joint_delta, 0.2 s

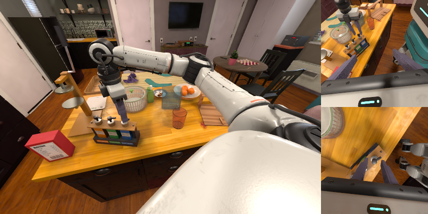R joints 92 34 -78 90 -89 102 156, 497 -162 196, 0 0 -100, -99 16 0, 45. L joints 67 61 -34 118 -57 84 -30, 367 136 339, 2 -75 -66, -100 0 -3, 128. Torso joints 386. Base. Head -42 40. Camera 133 -57 532, 57 -52 -64, -67 -74 0

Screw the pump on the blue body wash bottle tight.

R511500490496509497286500 L499496505498499504503500 T499 E500500
